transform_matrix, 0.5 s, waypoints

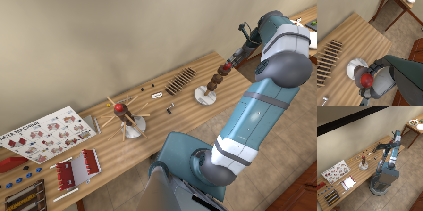R 655 44 1235, -45 40 -80, 60 -53 -60, 50, tips 15 14 124, 24 79 125, 6 79 126. Base. Camera -6 200 1737, 38 19 -90, 45 -89 0
matrix: 0.660 0.600 -0.453 0.655 0.752 -0.527 0.397 0.044 -0.001 -0.602 -0.798 1.235; gripper: 0.050; thumb: 0.015 0.014 0.124; index: 0.024 0.079 0.125; middle: 0.006 0.079 0.126
base: 0.000 0.000 0.000

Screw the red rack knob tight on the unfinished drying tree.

matrix: -0.334 0.752 -0.568 0.655 0.942 0.266 -0.202 0.048 0.000 -0.603 -0.798 1.235; index: 0.024 0.080 0.125
